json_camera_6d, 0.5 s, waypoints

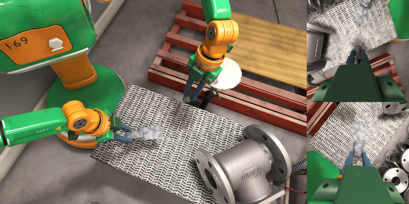R -83 105 666, 40 33 85, 17 89 -42, 27. L 113 -24 643, -16 56 81, -73 -62 29, 19. Camera 1036, 0 -43 -90
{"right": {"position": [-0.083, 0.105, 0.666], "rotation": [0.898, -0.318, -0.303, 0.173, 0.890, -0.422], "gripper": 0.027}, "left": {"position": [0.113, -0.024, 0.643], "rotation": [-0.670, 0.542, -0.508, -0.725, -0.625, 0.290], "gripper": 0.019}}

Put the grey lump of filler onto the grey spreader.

{"right": {"position": [-0.054, 0.092, 0.631], "rotation": [0.804, -0.561, -0.199, 0.465, 0.801, -0.378], "gripper": 0.000}, "left": {"position": [0.034, 0.035, 0.628], "rotation": [-0.791, 0.401, -0.462, -0.577, -0.740, 0.345], "gripper": 0.019}}
